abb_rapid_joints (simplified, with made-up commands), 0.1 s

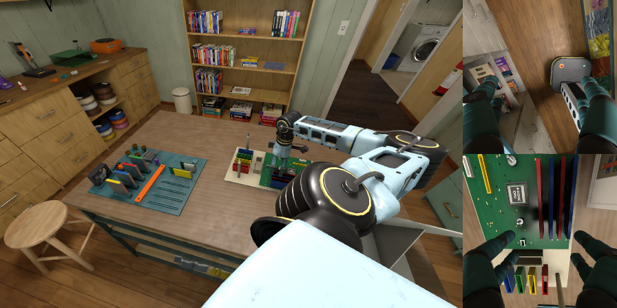R joints 104 123 -117 105 -105 75 58, 228 -600 108, 2 -7 -100, -30 95 -7, 80, tips 19 -42 131, 19 54 128, -19 54 128, -19 -41 131. L joints 99 104 -96 139 -90 93 -55, 298 358 232, 0 0 -100, 0 -100 0, 112, tips 19 66 131, 19 -66 131, -19 -66 131, -19 66 131. Torso joints 755. Base. Head -55 44. Camera 96 -67 660, 41 -59 -69, -82 -57 0
T_ROB_R: MoveAbsJ [104.4,123.4,-117.3,104.7,-105.5,75.4,58.2], v10, fine, tool0;
T_ROB_R: g_MoveTo 79.9;
T_ROB_R: Set_thumb [18.6,-41.7,130.7];
T_ROB_R: Set_index [18.6,54.4,127.7];
T_ROB_R: Set_middle [-18.6,54.4,127.9];
T_ROB_R: Set_ring [-18.6,-41.3,130.9];
T_ROB_L: MoveAbsJ [98.8,103.7,-96.0,138.8,-89.6,93.1,-54.8], v10, fine, tool0;
T_ROB_L: g_MoveTo 111.7;
T_ROB_L: Set_thumb [18.6,66.1,131.0];
T_ROB_L: Set_index [18.6,-66.1,131.0];
T_ROB_L: Set_middle [-18.6,-66.1,131.0];
T_ROB_L: Set_ring [-18.6,66.1,131.0];
Set_torso [755.3];
Set_base [0.0,0.0,0.0];
Set_head [-54.9,44.0];

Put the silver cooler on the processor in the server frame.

T_ROB_R: MoveAbsJ [108.1,111.4,-117.0,102.4,-101.5,80.6,68.0], v500, fine, tool0;
T_ROB_R: g_MoveTo 68.2;
T_ROB_R: Set_thumb [18.6,-42.2,130.5];
T_ROB_R: Set_index [18.6,43.1,130.4];
T_ROB_R: Set_middle [-18.6,42.4,130.9];
T_ROB_R: Set_ring [-18.6,-42.3,130.5];
T_ROB_L: MoveAbsJ [98.7,103.7,-96.0,138.8,-89.7,93.0,-54.9], v10, fine, tool0;
Set_base [0.1,0.0,0.0];
